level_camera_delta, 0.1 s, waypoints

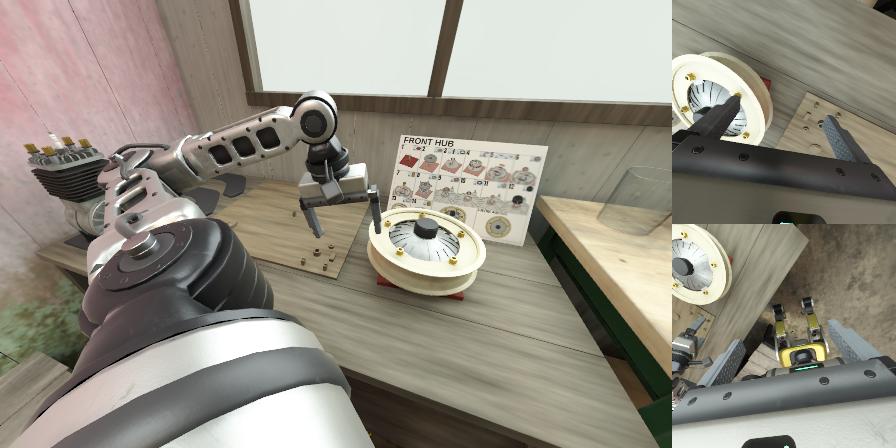R 246 -38 85, 0 100 0, 51 0 -86, 110. L 21 258 359, 24 97 6, -96 22 18, 110. Base. Head 60 35. Camera 450, 0 57 82, 100 0 0

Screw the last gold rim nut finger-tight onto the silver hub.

done
